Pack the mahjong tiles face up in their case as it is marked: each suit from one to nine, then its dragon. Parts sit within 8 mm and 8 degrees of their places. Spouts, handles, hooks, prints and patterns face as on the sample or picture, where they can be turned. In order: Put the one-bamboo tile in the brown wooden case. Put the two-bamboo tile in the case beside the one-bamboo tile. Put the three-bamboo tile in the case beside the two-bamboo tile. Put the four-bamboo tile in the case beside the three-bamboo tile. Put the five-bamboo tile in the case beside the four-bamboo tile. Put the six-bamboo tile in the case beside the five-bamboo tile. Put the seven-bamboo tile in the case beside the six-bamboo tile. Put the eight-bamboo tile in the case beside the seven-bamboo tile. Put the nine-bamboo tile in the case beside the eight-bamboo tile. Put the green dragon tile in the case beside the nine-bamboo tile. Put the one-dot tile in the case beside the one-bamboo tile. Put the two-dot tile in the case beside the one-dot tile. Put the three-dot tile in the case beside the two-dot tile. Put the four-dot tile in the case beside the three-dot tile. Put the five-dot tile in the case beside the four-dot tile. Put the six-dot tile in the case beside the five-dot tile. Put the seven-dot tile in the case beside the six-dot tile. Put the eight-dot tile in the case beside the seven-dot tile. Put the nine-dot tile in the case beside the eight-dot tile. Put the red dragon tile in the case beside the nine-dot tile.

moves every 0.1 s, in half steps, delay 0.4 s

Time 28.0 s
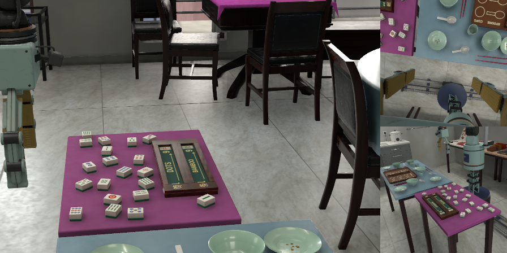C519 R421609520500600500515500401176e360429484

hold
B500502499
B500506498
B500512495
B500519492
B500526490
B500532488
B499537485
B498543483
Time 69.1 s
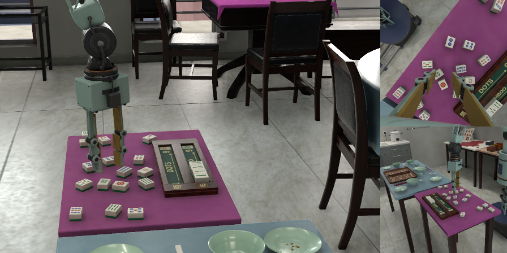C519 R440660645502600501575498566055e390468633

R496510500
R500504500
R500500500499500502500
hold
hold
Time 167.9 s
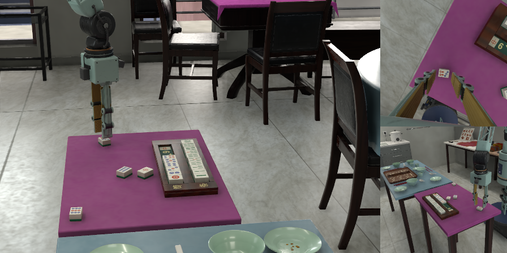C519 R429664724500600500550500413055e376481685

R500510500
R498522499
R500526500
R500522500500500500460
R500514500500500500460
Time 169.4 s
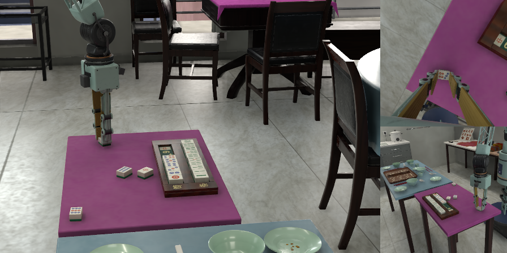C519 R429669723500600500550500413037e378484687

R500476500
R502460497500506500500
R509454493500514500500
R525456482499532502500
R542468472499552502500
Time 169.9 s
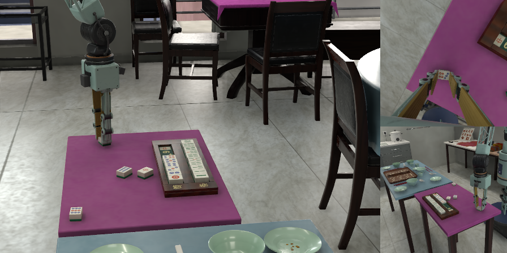C519 R429668724500600500550500413037e378484686

R560486459499564502500
R569496450500568500500
R574500446501570498500
R577502446499572497500
R577500446499572497500
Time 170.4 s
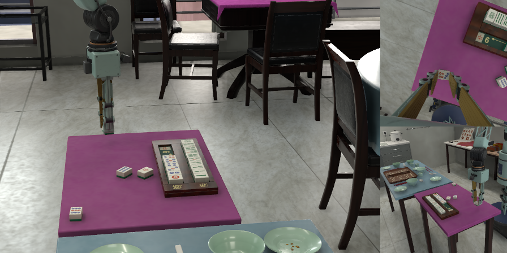C519 R434658720500600500528500404037e377478681

R575500445499572497500
R574500446499570497500
R576500447499570497500
R576500447499572497500
R573500448498572496500
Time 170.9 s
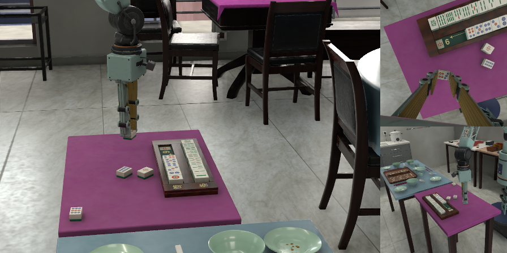C519 R454657706499600500463500407037e387483670

R566502451498568496500
R557502459499562497500
R537506473499546497500
R520508486499528497500
R508506495498512496500
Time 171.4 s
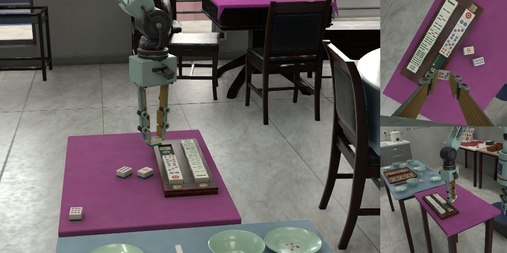C519 R474657692499600500413499451037e397490659

hold
hold
R500500500500500500500
hold
hold
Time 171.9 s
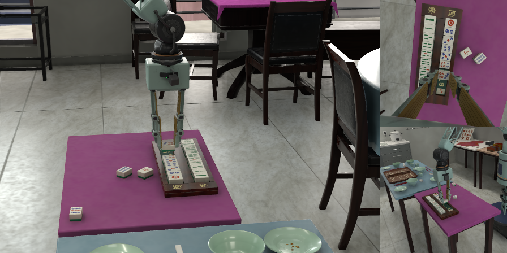C519 R483659685500600500401500486037e401494655

R500508500
R500518500
R501524498
R501522498
R500520496
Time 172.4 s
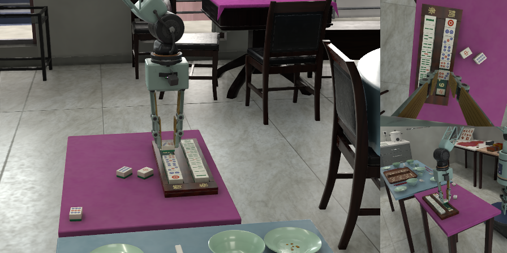C519 R483659685500600500401500486037e401494655

R500516496
R500510496
hold
R500502500
hold
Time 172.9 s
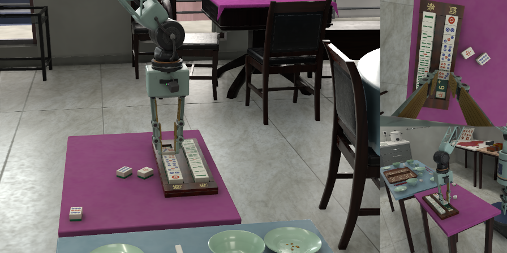C519 R483664685500600500401500486037e403498656

hold
R500500500500500500517
hold
hold
hold
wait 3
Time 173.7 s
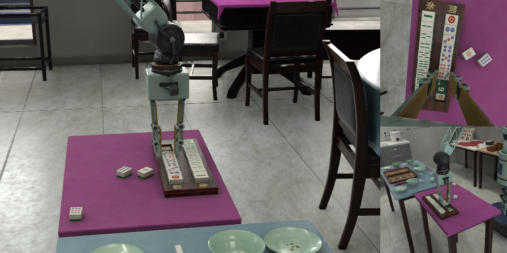C519 R483666684500600500401500486037e404498655

hold
R500496500
R500488500
R497480498500496500500
R490474494500490500500
R474476482500476500500
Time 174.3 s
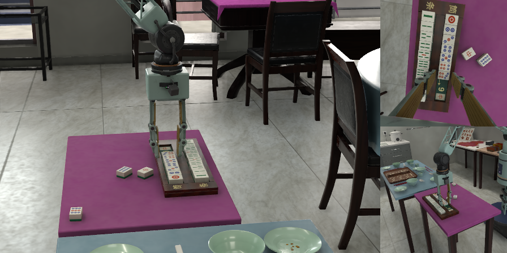C519 R483666684500600500401500486055e403498655

R452484467500460500500
R433492453499448502500
R420496443499444502500
R415500440499442502500
R414502437498442503500
